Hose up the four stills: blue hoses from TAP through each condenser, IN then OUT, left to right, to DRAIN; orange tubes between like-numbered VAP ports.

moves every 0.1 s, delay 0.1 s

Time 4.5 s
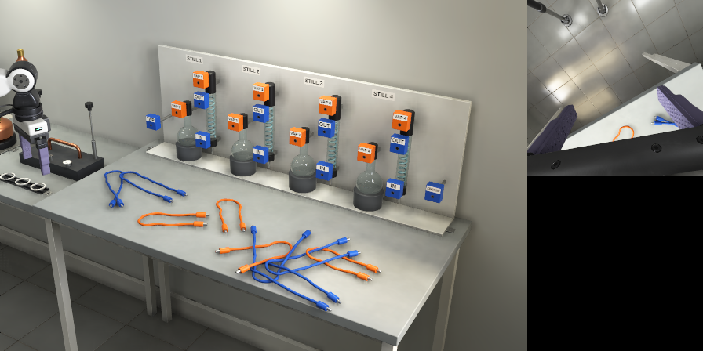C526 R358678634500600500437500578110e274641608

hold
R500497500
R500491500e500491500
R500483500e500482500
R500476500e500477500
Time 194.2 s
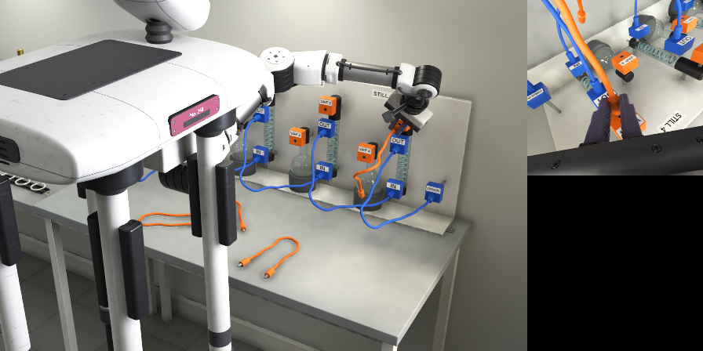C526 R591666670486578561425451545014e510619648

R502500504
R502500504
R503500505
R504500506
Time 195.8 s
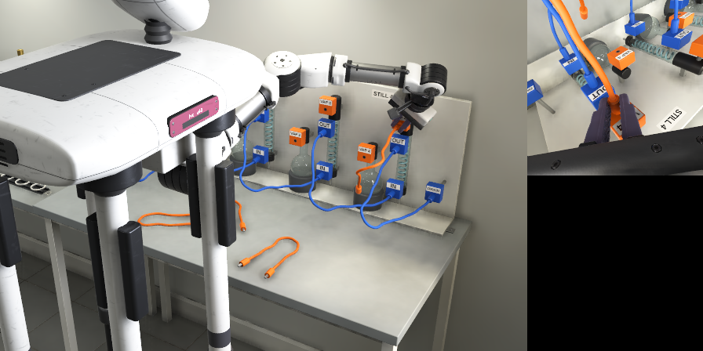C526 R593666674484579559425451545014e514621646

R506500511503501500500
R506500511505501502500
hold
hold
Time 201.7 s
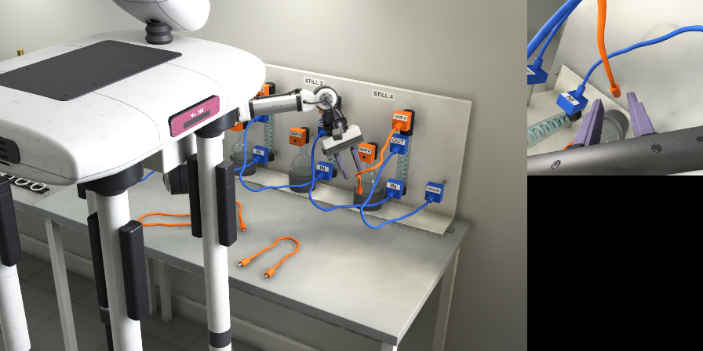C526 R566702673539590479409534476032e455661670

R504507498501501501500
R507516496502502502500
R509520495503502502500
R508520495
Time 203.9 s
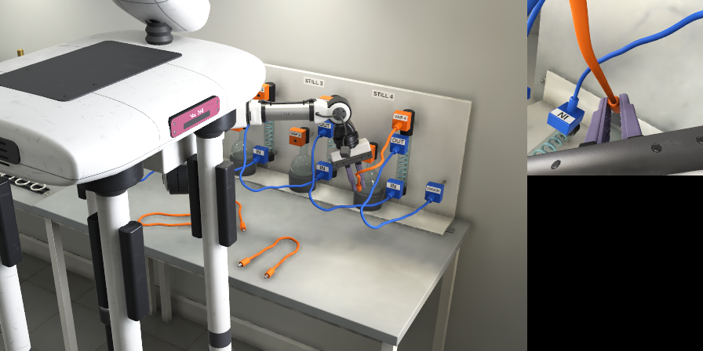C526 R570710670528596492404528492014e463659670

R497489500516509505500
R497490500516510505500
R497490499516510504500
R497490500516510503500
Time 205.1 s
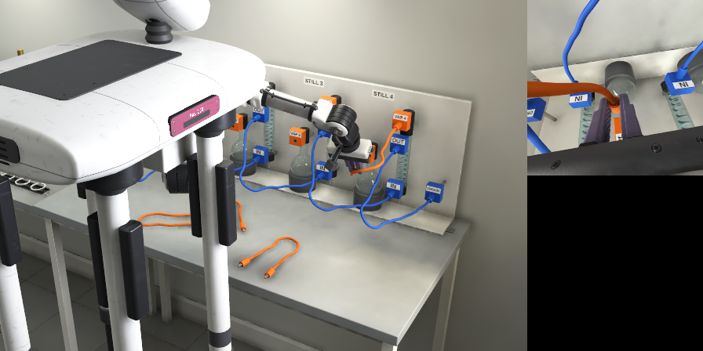C526 R568697672530581550411504546014e465636669

R509497518508505498500e499499500
R506499513
R502500505
R501500500501500500500
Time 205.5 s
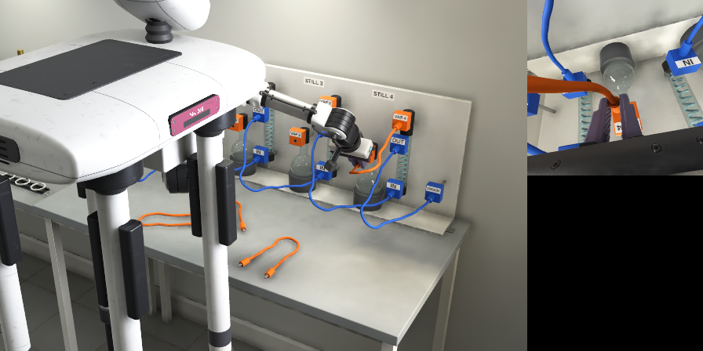C526 R570696678534575556414501551014e465635669

hold
R500500500
hold
hold
R500500505
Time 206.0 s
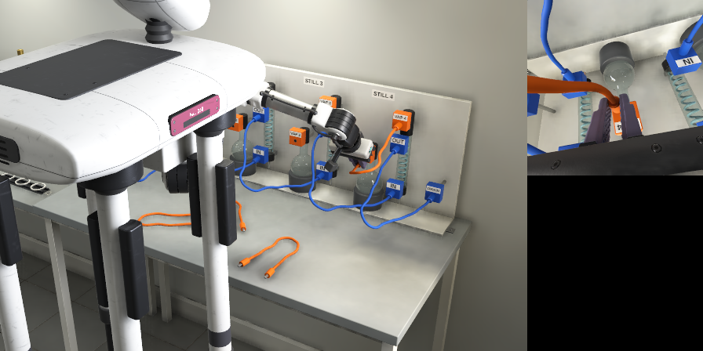C526 R571696678534575557414500551014e465635668

R500500510
R500500510
R500500508
R501500506
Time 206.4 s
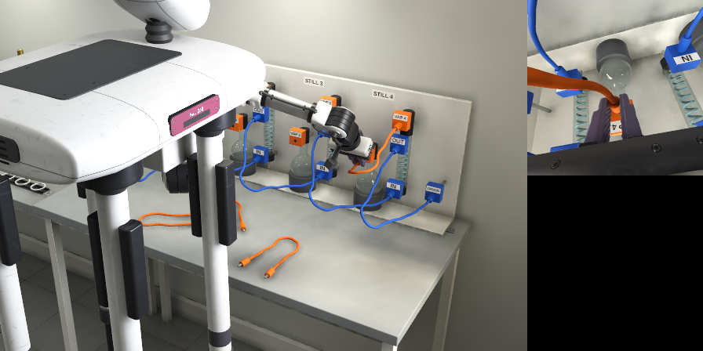C526 R571696682534575557414500551014e465635669

R502500505e499498500
R503500504e500498500
R503500505e501499500
R503500506e502501500
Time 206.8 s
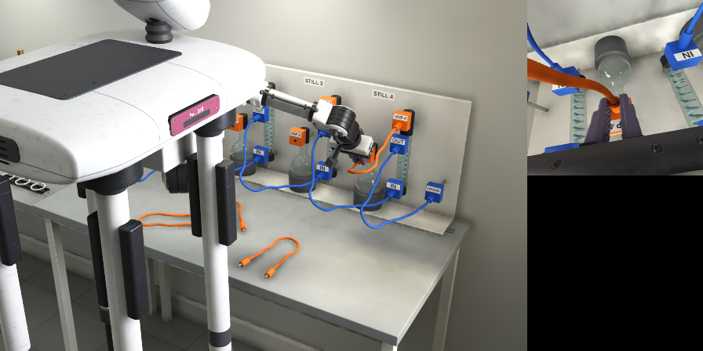C526 R572696684534575557414500551014e465635669

R504500507500500499500e501501500
R504500507
hold
hold
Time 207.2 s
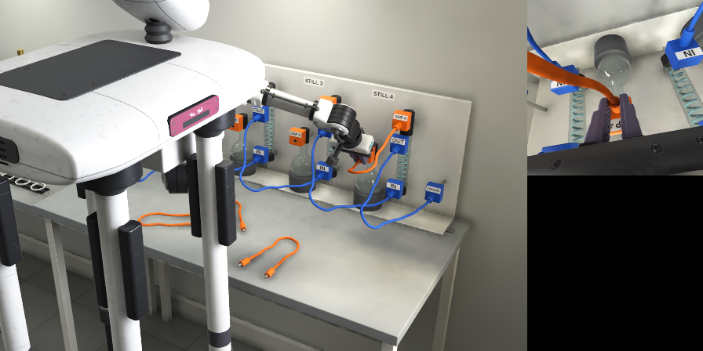C526 R572696685534576556414501551014e465635669

R504501507
R505501509502500500500
R507501513503500503500
R509501516504500504500
R510501516501500496500
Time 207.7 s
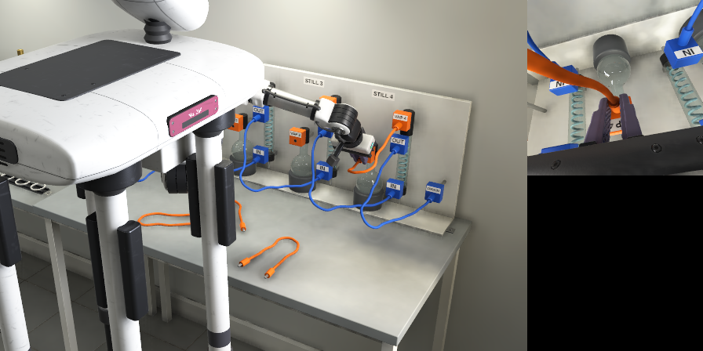C526 R572696685532576556414498551014e467635668

R508501513497500489500
R507501513499501493500
R507501513503500500500e505497499
R507501513504500502500
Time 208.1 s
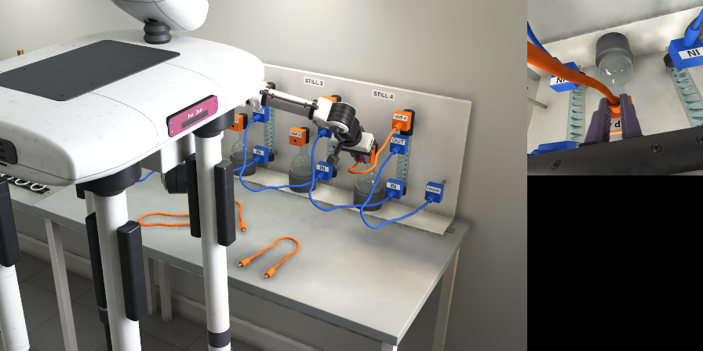C526 R573696686536576554414504551014e465637669

hold
hold
R503501506
R500501500
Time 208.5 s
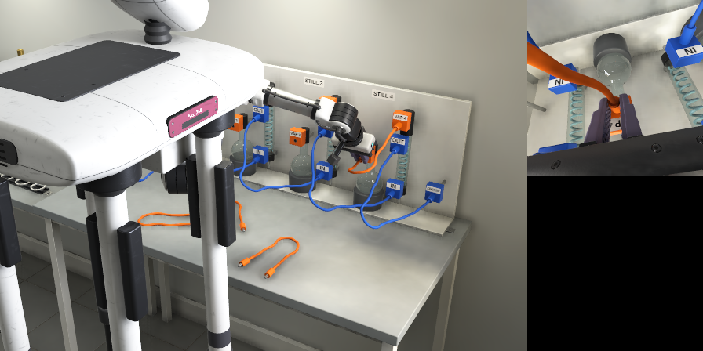C526 R573696686534576555414501551014e466635668

R499500499
R499500499
hold
hold
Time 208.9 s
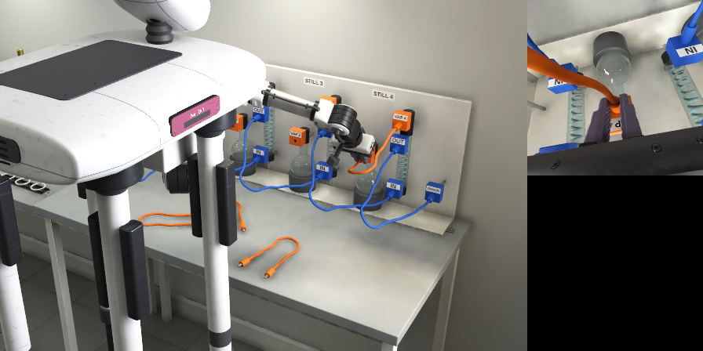C526 R573696686535575557414501552014e465636669

R499500499500500500518
hold
hold
hold
hold
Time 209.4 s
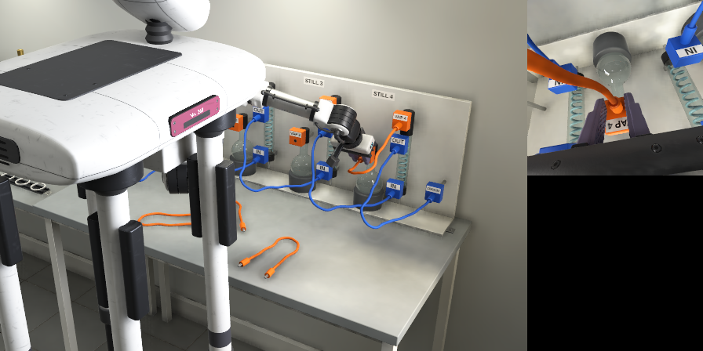C526 R573696686535575557414501552032e465636669

hold
R498496496
R493489488
R490479483499501501500e491484497
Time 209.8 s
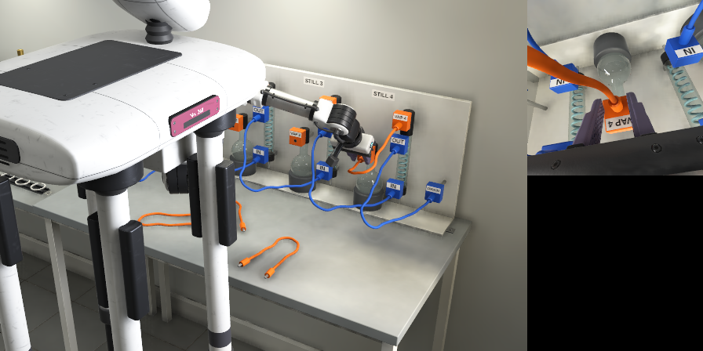C526 R572695684535575557414501552032e465635669

R490470483497504502500e488479495
R489470482494507504500e485482495
R488476481491510506500e483486495
R486485476490512507500e484491496
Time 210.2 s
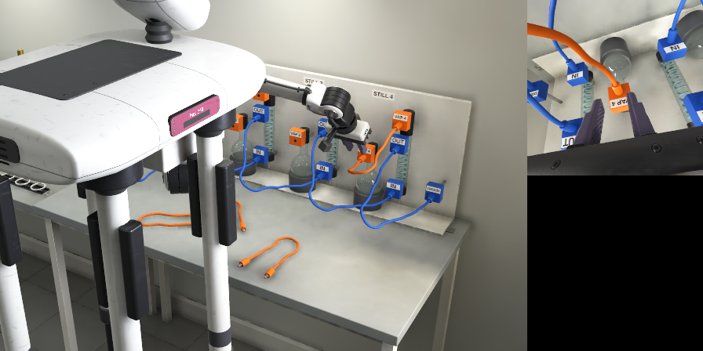C526 R567683676536580549419501558032e460628667

R482494469490513508500e484496498
R479499464491513509500e486499499
R478501463491513509500e488500499
R478502462491513510500e491500499
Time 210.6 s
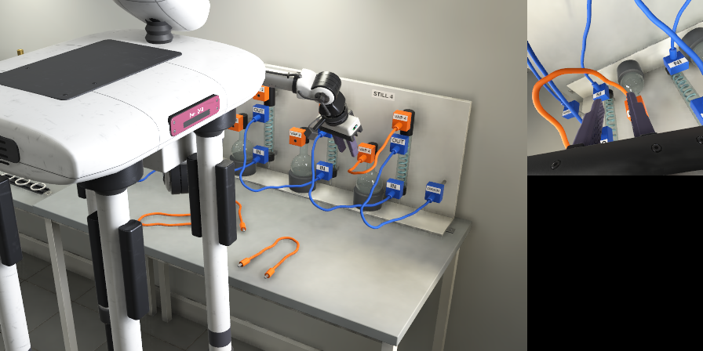C526 R559681662533589530431501572032e453625666

R477502462492513510500e494500499
R477501462492513511500e497500500
R478501463493513511500e501500500
R480502466494512510500e503500500
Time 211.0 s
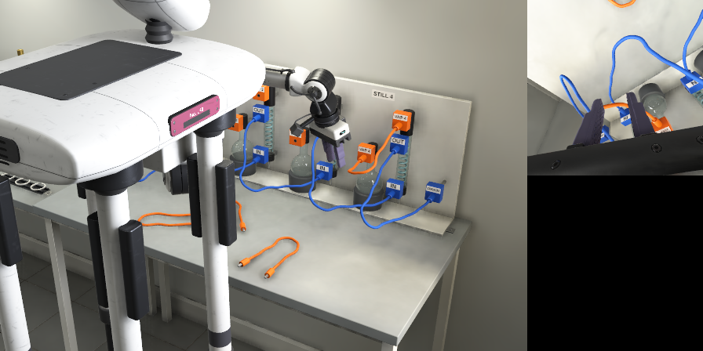C526 R549681646524596514447501585032e450625665

R483502471495510509500e505500501
R488501480496507507500e505499501
R494501491e503500500
R499500498
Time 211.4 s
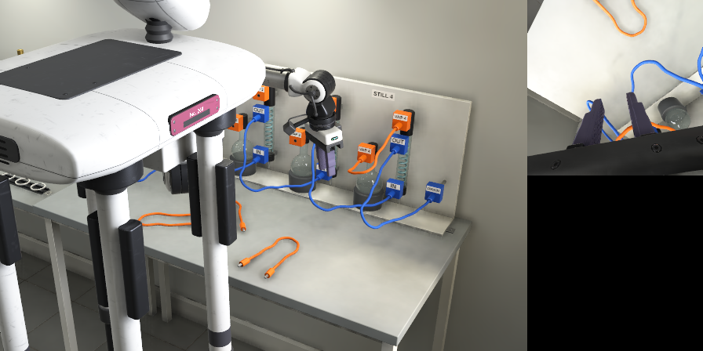C526 R543681635514599505458501591032e451625665

hold
hold
B500502500
B500506500
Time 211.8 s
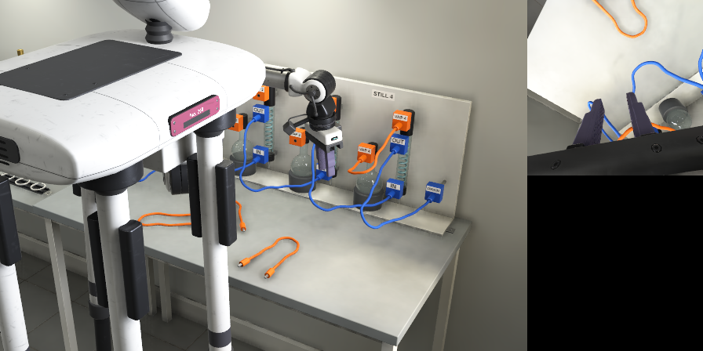C526 R543681635514599505458502591032e451625665

B500511500
B500517500
B500523500
B500528500
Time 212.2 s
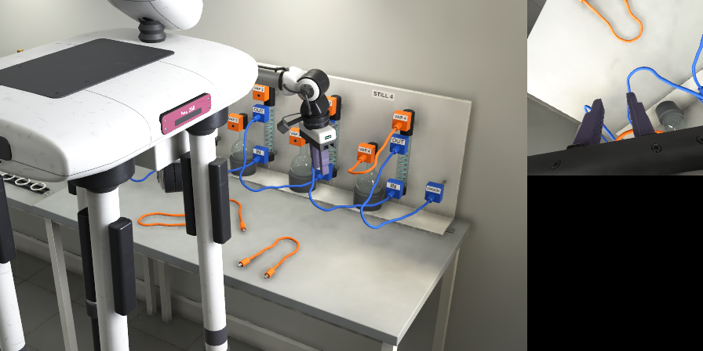C526 R538681638514599505458501591032e447625667

B499533499
B499536499
R499500500 B500538500
B500540500
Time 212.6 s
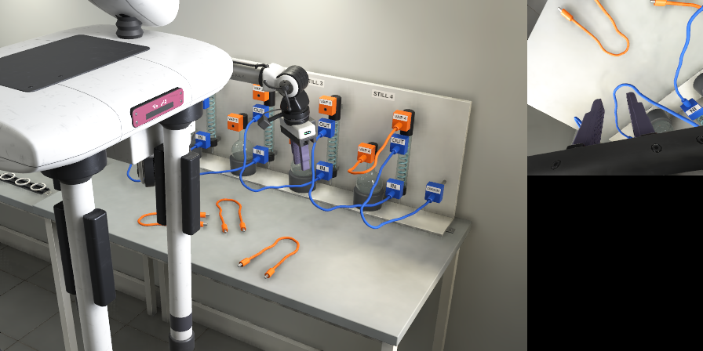C526 R526681645514599505458502591032e436625674

B500542500
B500542499
B499541499
B499539500
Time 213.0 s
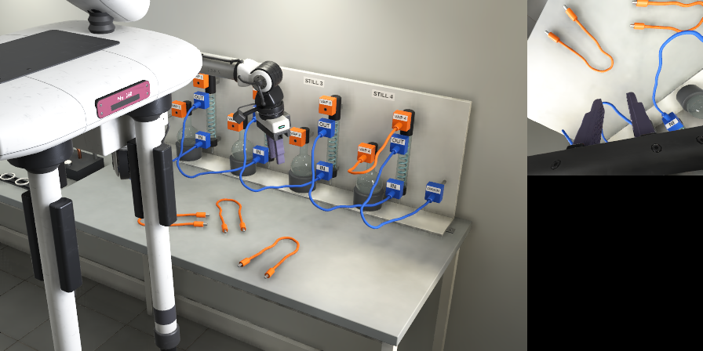C526 R510681654514599505458502591032e420625683

B500536500
B500533500
B500529499
B500525500
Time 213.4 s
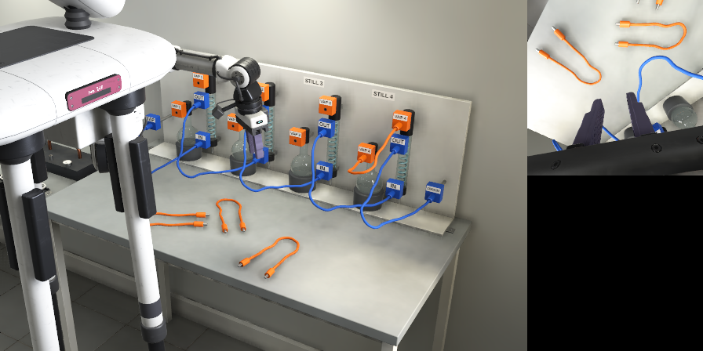C526 R497682662514599505458502591032e406625691

B500519500
B500514500
B500508500
hold
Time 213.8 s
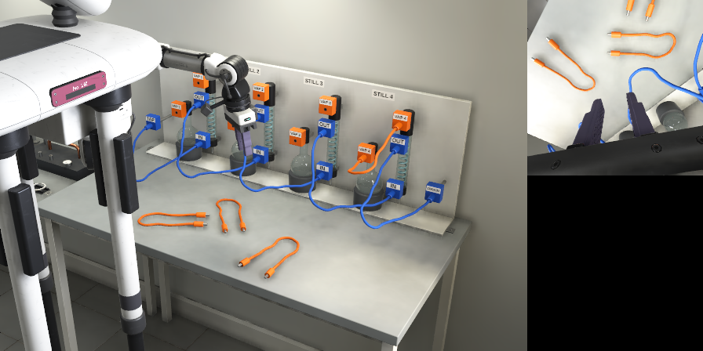C526 R490681665514599505458502591032e399625696

hold
hold
hold
hold
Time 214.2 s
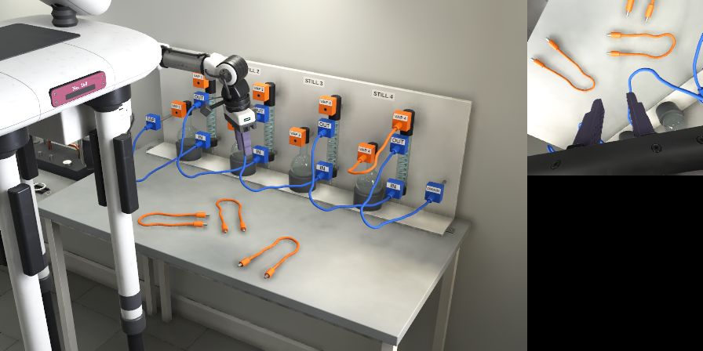C526 R490682665514599505458502591032e398625696

R500503496500505499500
R500506492500511499500
R500508490501515499500
R500509488501518498500
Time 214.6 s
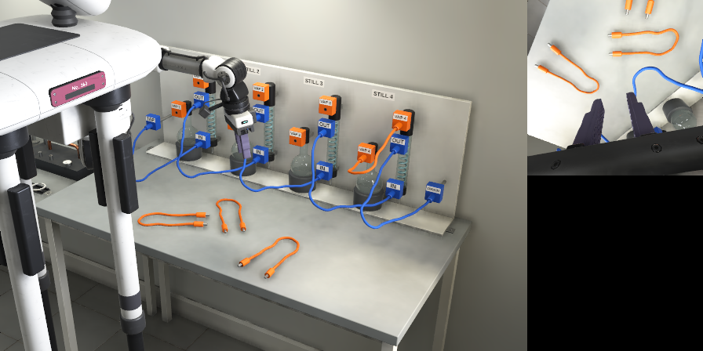C526 R490683663515599503468502595032e398627697

R500510487500519498500
R500510487500519498500e500511503
R500510487500519498500
R500510487500518497500
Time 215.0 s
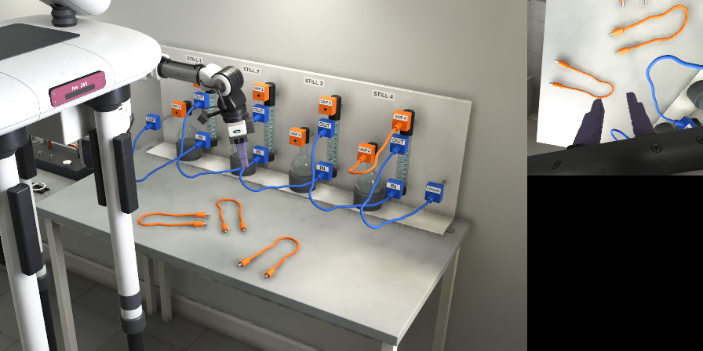C526 R490687658519598499496501600032e398632698

R500510487500518497500
R500510487500519498500
R500510486499519498500
R500510486499519498500e502512502
